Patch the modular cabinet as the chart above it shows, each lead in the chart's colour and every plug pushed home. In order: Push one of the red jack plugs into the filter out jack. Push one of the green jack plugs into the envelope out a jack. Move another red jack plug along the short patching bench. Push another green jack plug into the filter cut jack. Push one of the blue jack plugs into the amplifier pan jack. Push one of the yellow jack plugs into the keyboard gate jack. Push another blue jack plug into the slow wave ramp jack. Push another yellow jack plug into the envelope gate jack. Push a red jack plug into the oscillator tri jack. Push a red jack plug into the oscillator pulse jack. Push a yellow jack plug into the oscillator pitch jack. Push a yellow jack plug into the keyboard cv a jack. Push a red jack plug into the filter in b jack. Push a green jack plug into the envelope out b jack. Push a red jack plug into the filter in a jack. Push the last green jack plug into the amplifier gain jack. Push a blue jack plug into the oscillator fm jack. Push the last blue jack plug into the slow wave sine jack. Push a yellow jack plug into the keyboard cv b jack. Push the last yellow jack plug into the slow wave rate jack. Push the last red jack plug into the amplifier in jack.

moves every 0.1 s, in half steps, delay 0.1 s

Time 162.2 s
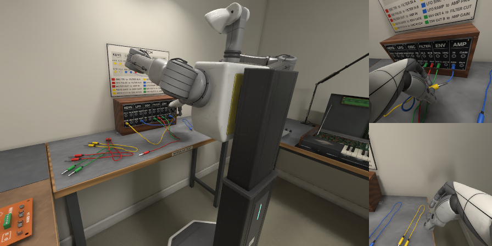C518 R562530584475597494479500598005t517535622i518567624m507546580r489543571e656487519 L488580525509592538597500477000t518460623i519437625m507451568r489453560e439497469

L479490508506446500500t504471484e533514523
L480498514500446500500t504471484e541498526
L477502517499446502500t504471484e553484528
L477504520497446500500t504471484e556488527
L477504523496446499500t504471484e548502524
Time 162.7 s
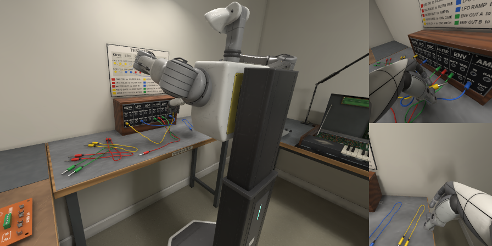C518 R561530584475597494479500598005t517535622i518567624m507546580r489543571e656487519 L482578528489590542597500526000t518460623i519437625m507451568r489453560e449497474

L475504526497450497500t504471484e543510521
L475506526497456497500t504471484e531522516
L476506524495470496500t504471484e521528513
L476506524495484496500t504471484e513524509
L479504518495494496500t504471484e509514505
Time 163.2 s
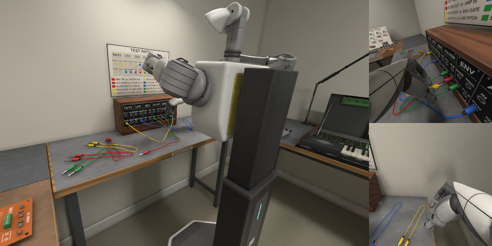C518 R562530584475597495479500598005t517535622i518567624m507546580r489543571e656487520 L476580535476592530578500562000t518460623i519437625m507451568r489453560e458500479

L487500512t504471484
L495500503t504471484
L498498499t504471484
Lt504471484
Lt504471484
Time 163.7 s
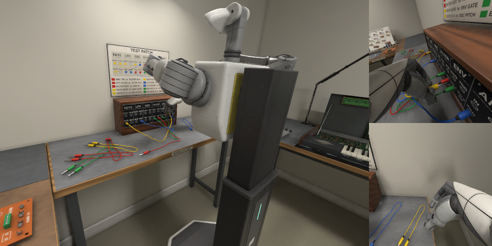C518 R562530584475597494479500598005t517535622i518567624m507546580r489543571e656487519 L473581538476593527576500564000t518460623i519437625m507451568r489453560e459501479

Lt504471484
L497496500500498500500t504471484
L492492506500492500500t504471484
L491490511500490500500t504471484
L491492511t504471484
L489496509503496500500t504471484
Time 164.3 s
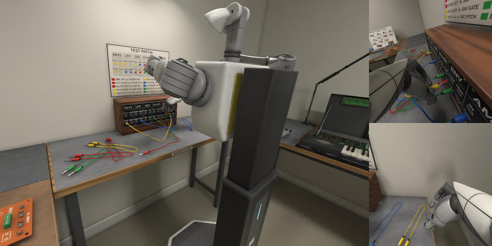C518 R562530584475597494479500598005t517535622i518567624m507546580r489543571e656487519 L471580540475593526573501568000t518460623i519437625m507451568r489453560e460502480

L489498506503498500500t504471484
L492498506t504471484
L493498505t504471484
Lt504471484
L498498499t504471484
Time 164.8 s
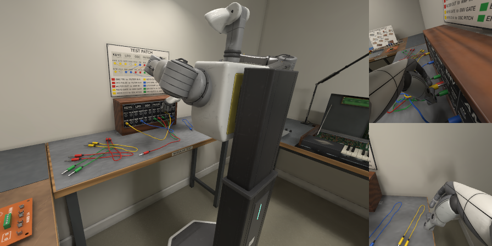C518 R562530584475597494479500598005t517535622i518567624m507546580r489543571e656487519 L469580543475593527573500569000t518460623i519437625m507451568r489453560e460503480

Lt504470484
Lt504470484
Lt504470484
L497498500t505466479i508532475
L490498505t505465478i508533474
L485498511t505464478i508534474
L483498514t505465478
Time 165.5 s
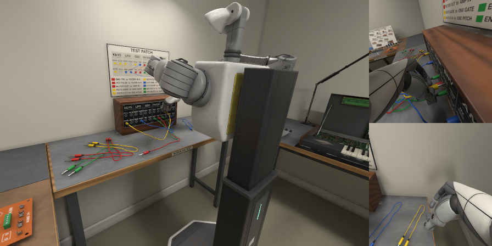C518 R562530584475597494479500598005t517535622i518567624m507546580r489543571e656487519 L468579544475593527573500569000t518459623i519437625m507451568r489453560e461503480

L481498518t505465478i508534473
L477498520t505466479i508535473
L476498519t504466479
L478500516t504466480
L484500510t504466480
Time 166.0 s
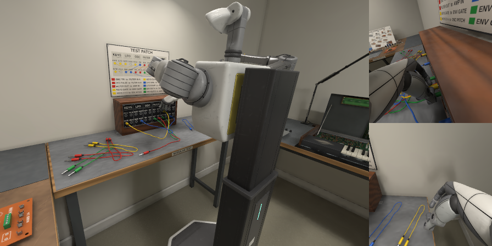C518 R562530584475597495479500598005t517535622i518567624m507546580r489543571e656487520 L465579548475593526573500569000t518458623i519436625m507451568r489453560e463504481

Lt505466480
Lt505466479
Lt505466479
Lt505466479
Lt505466479
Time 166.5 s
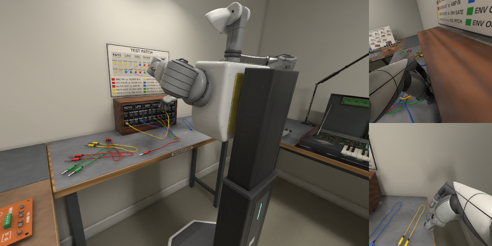C518 R562530584475597494479500598005t517535622i518567624m507546580r489543571e656487520 L464579550475593527573500569000t518458623i519436625m507451568r489453560e463505481

L493500499t505466479
L492500501t505466479
L490500502t505466479
L489500504t505466479
Lt505466479
Lt505466479i509536472
L489500504t505466479
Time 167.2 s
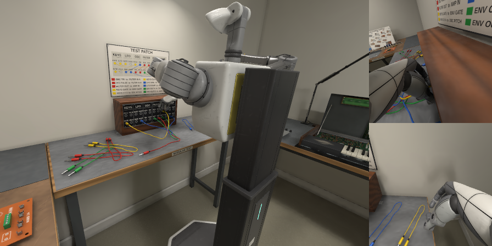C518 R562530584475597495479500598005t517535622i518567624m507546580r489543571e656487520 L464579550475593526573500569000t518458623i518435625m507451568r489453560e463505481

Lt505466479
Lt505466480
L496500499t502482492i504521489
L502498494500500500500t500500501i500501500
L504496493t500501500i500499500
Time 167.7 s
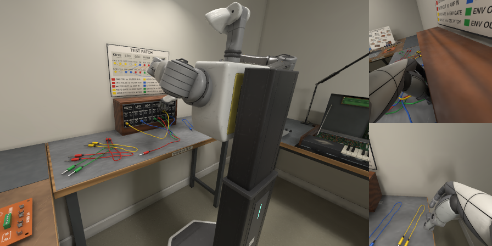C518 R562530584475597494479500598005t517535622i518567624m507546580r489543571e656487520 L463579551475593527573500569000t518459623i519436625m507451568r489453560e464505481

hold
L505492494t500502499i500498499
L508484491i500498500
L507474480t499506500i499497500m500501504r500502503
L508462467t499505500i499499499m500502507r500503507
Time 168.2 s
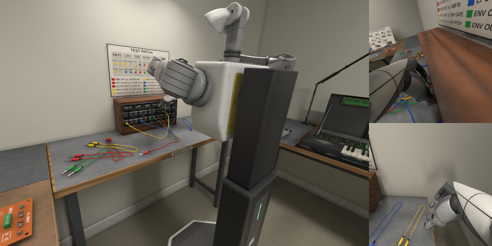C518 R562530584475597494479500598005t517535622i518567624m507546580r489543571e656487519 L464577550475593527573500569002t518461622i519434625m507451568r489453560e463504481

L499456446i500500499m500502508r500503507
L484458425500502500500t500501500m500501507r500501506e444444467
L461466408502502501500i500501500m500499505r500500504e440422456
L442480399502502501500m500499504r500500503e437424448
L431492397500502503500r500500502e429444441
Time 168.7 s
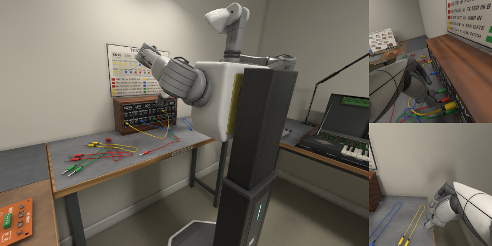C518 R561530584475597494479500598005t517535622i518567624m507546580r489543571e656487519 L460568533475592529574499567005t517465622i518433624m507453578r489456570e451490474

L427502399502504504500
L421510402503504505500r500500501
L420514406505504504500
L419520408505506504500
L417524409503506505500
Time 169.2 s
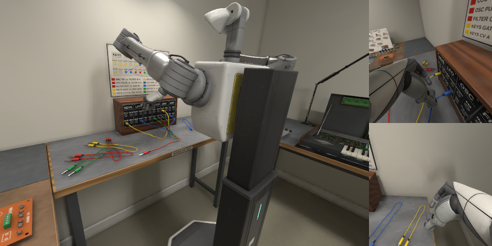C518 R561530584475597494479500598005t517535622i518567624m507546580r489543571e656487519 L440570509473590534577499564005t517465622i518433624m507453580r489457571e432479457

L416528411503506505500
L416532414505504504500
L416536416506504505500e442520423
L418542418506506505500
L418548420505506504500
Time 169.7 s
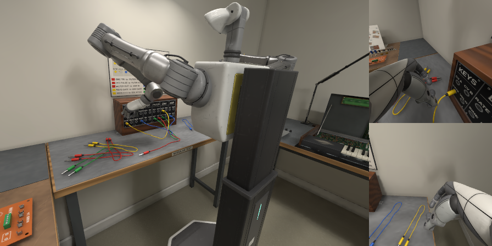C518 R562530584475597494479500598005t517535622i518567624m507546580r489543571e657487519 L418579487471587540581499559005t517465622i518433624m507453580r489457571e415480437

L420554427505504504500
L428556437503502505500
L440558450502502504500
L457552467
L475544483e491528498
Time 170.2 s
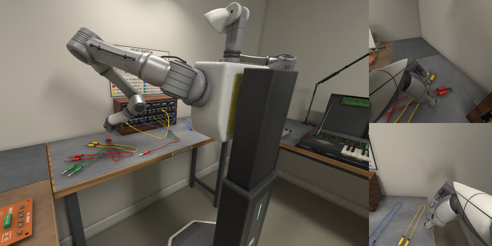C518 R562530584475597494479500598005t517535622i518567624m507546580r489543571e657488519 L399593472470585544583500556005t517465622i518433624m507453580r489457571e405488420

L488530492e498520509
L495518496e501514511
L500508497
L500502497
L500500497
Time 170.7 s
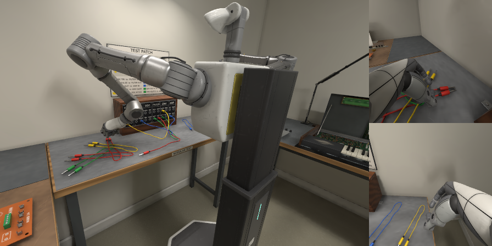C518 R562530584475597494479500598005t517535622i518567624m507546580r489543571e657487519 L396599471470585544583500556005t517465622i518433624m507453580r489457571e404492420

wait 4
L501500498
hold
hold
hold
L498504506
L494512516
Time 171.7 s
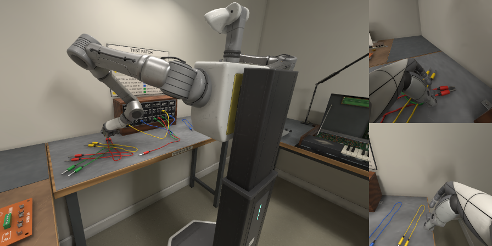C518 R562530584475597494479500598005t517535622i518567624m507546580r489543571e657487519 L397600471470585543583500556005t517465622i518433624m507453580r489457571e404493421

L493526523499502502500
L493536523499504504500
L494542516499502504500
L496540510499502504500
L497532503
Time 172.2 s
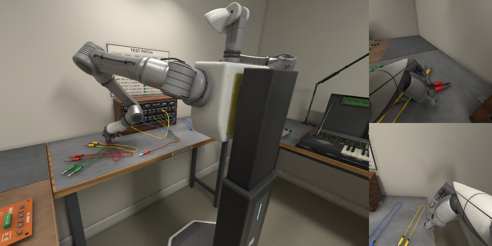C518 R562531584475597494479500598005t517535622i518567624m507546580r489543571e657487519 L395607476469585543583503555005t517465622i518433624m507453580r489457571e405499427

L500522500
L500512497
L500508497
hold
hold
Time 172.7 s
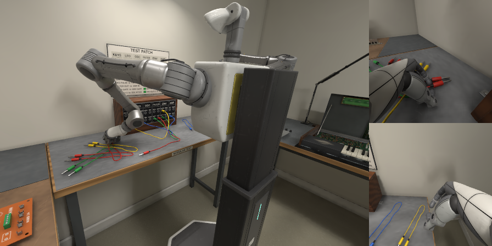C518 R562530584475597494479500598005t517535622i518567624m507546580r489543571e657487519 L395613477468585543584504555005t517465622i518434624m507453580r489457571e405504429

L501500498
hold
hold
hold
Lt500498500i500502500
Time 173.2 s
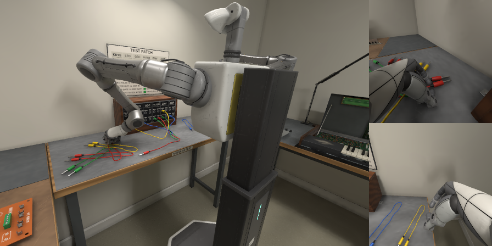C518 R562530584475597494479500598005t517535622i518567624m507546580r489543571e657487519 L395613477468585543584504555005t517465622i518434624m507453580r489457571e405504429

L501498498t501495500i501505500
Lt501495500
Lt501495500i501506500
L504498501t501495500i500506500
L509498502500502500500t501495500i500506500
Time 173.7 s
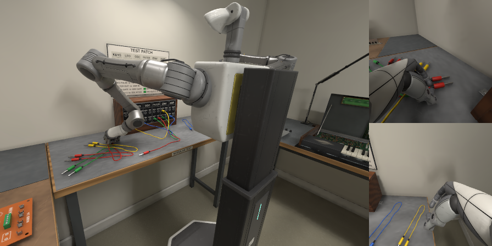C518 R562530584475597494479500598005t517535622i518567624m507546580r489543571e657487519 L395613477468585543584504555000t518460622i519438624m507453580r489457571e405504429

L513498506500504500500t500497499i500504498
L515498508500506500500t501491497i502509495m500500498r500500498
L521498510500508500500t502486494i503514492m500500496r500500497
L523498510500510500500t502485494r500500497
L519498509501508498500t501486494m500500497r500500497
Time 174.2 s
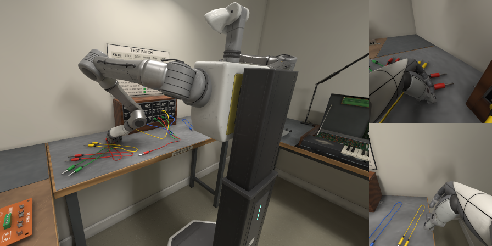C518 R562530584475597494479500598005t517535622i518567624m507546580r489543571e657487519 L399612480470585544586504551000t518458623i519440625m507453578r489457570e406504431

L515498508501506498500t502486495m500500497r500500497
L509498502t502487494m500500497r500500497
L506498500t502487494m500500497r500500497
Lt502487494m500500497r500499497
hold
